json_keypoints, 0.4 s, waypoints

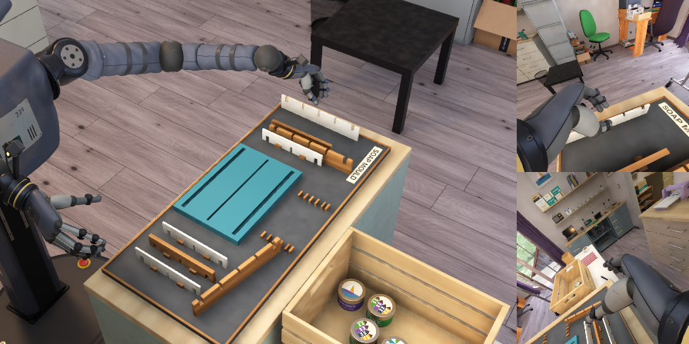R 517 -138 325, 63 66 -41, 70 -71 -6, 96, tips 15 -12 123, 21 106 124, 4 106 125, -13 107 122, -28 104 102. L 594 671 123, 46 2 -89, -8 -99 -7, 23, tips 15 -28 124, 24 -66 125, 6 -65 125, -10 -40 66, -21 -39 60. Camera 1234 -667 1273, -38 60 -70, 85 53 -1
{"right": {"points": [441.4, -217.6, 373.4, 476.2, -97.3, 327.8, 558.0, -179.4, 321.4], "thumb": [14.9, -12.0, 123.1], "index": [21.1, 105.6, 124.2], "middle": [3.9, 106.3, 125.3], "ring": [-12.6, 106.7, 121.6], "little": [-28.2, 104.3, 102.2]}, "left": {"points": [538.3, 668.7, 229.1, 592.1, 650.3, 121.3, 595.6, 692.6, 124.3], "thumb": [14.7, -28.1, 124.5], "index": [24.0, -65.9, 125.0], "middle": [6.3, -65.5, 125.0], "ring": [-10.1, -40.2, 66.0], "little": [-21.5, -39.2, 59.5]}}

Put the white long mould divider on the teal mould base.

{"right": {"points": [440.7, -218.2, 373.6, 475.4, -97.9, 328.0, 557.3, -179.8, 321.5]}, "left": {"points": [559.4, 681.4, 194.7, 610.5, 663.0, 85.5, 613.0, 706.1, 88.0], "thumb": [14.6, -27.3, 123.7], "ring": [-10.1, -40.2, 65.9], "little": [-20.8, -39.4, 59.4]}}
